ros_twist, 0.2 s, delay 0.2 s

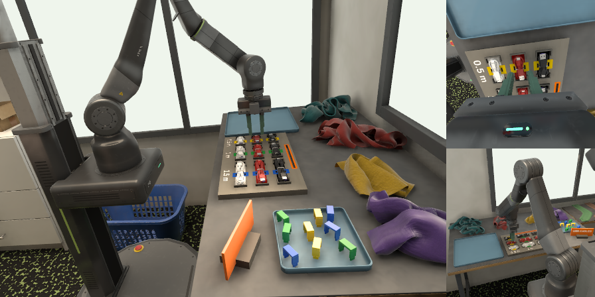R 530 111 56, 0 0 -100, 100 -3 0, 30. Base. Camera 510 -841 433, -10 90 -41, 99 6 -11

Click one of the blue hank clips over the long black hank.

twist: {linear: {x: 0.062, y: -0.192, z: 0.014}, angular: {x: 0.00, y: 0.00, z: -0.73}}
gripper: {position: 0.039}
cmd_vel: {linear: {x: 0.000, y: 0.000}, angular: {z: 0.00}}
